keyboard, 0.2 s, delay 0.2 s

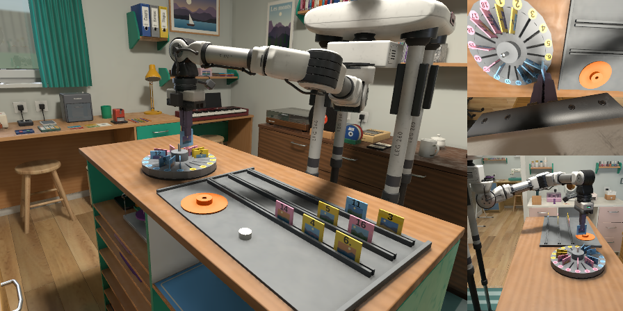R -134 188 858, 0 100 0, 79 0 -61, 2. Base. Camera 336, 1 29 96, 100 -2 0

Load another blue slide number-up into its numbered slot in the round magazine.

> a31 f13 w17 e3 x2
